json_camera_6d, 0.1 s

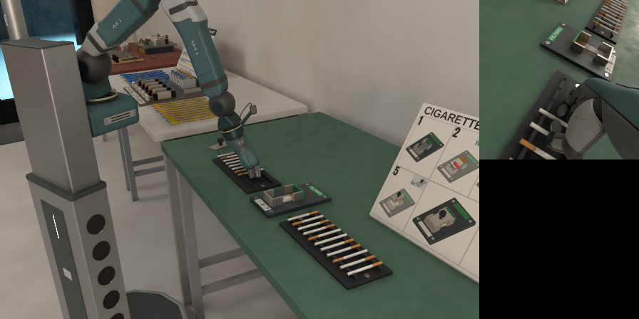R 40 40 1394, 15 60 79, 38 70 -60, 4, tips 18 33 107, 18 61 108, 6 44 74. Base. Camera 590, -6 -92 -38
{"arm": {"position": [0.040, 0.040, 1.394], "rotation": [0.911, -0.395, 0.119, 0.382, 0.700, -0.603], "gripper": 0.004, "thumb": [0.018, 0.033, 0.107], "index": [0.018, 0.061, 0.108], "middle": [0.006, 0.044, 0.074]}, "base": [0.000, 0.000, 0.000]}

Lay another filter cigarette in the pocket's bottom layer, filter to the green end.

{"arm": {"position": [0.040, 0.041, 1.394], "rotation": [0.913, -0.391, 0.119, 0.379, 0.700, -0.605], "gripper": 0.000, "thumb": [0.018, 0.037, 0.107], "index": [0.019, 0.056, 0.108], "middle": [0.006, 0.044, 0.074]}, "base": [0.000, 0.000, 0.000]}
